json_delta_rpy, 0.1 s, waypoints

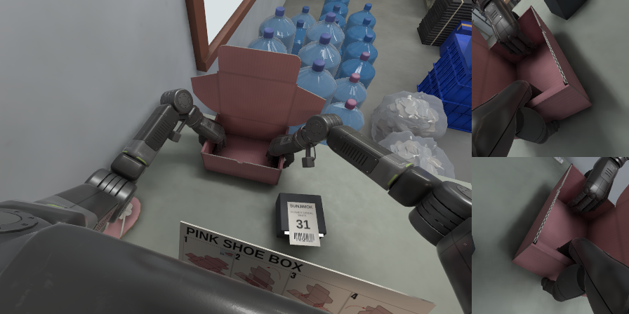R 481 -5 23, 0 -13 -99, 5 99 -13, 10, tips 15 35 124, 20 59 124, 3 61 124, -12 62 122, -27 66 109. L 476 240 20, 2 11 -99, -16 98 10, 5, tips 16 -36 123, 21 -55 124, 4 -58 124, -12 -60 121, -28 -59 110. Base. Head 17 56. Camera 60 21 666, 53 16 -83, 29 -96 0

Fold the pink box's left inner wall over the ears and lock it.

{"right": {"position": {"x": -0.2, "y": 0.5, "z": 7.7}, "rotation": {"roll": -0.2, "pitch": 0.3, "yaw": -0.4}, "grip": 0.16, "thumb": {"thumb_x": 0.7, "thumb_y": -6.7, "thumb_z": 0.0}, "index": {"index_x": 0.0, "index_y": 5.0, "index_z": -0.1}, "middle": {"middle_x": 0.0, "middle_y": 5.2, "middle_z": -0.1}, "ring": {"ring_x": 0.0, "ring_y": 5.2, "ring_z": -0.1}, "little": {"little_x": 0.0, "little_y": 5.5, "little_z": 0.0}}, "left": {"position": {"x": -2.9, "y": 0.1, "z": -7.9}, "rotation": {"roll": 1.3, "pitch": 2.0, "yaw": 0.2}, "grip": 0.01, "thumb": {"thumb_x": 1.3, "thumb_y": -16.2, "thumb_z": -5.8}, "index": {"index_x": -0.6, "index_y": 5.7, "index_z": -2.0}, "middle": {"middle_x": 0.1, "middle_y": 2.6, "middle_z": -1.1}, "ring": {"ring_x": 0.0, "ring_y": -0.5, "ring_z": 0.1}, "little": {"little_x": 0.7, "little_y": 2.5, "little_z": -1.0}}, "base": {"forward": 0.0, "left": 0.5, "turn_left": 0.0}, "head": {"pan": 0.2, "tilt": -0.6}}
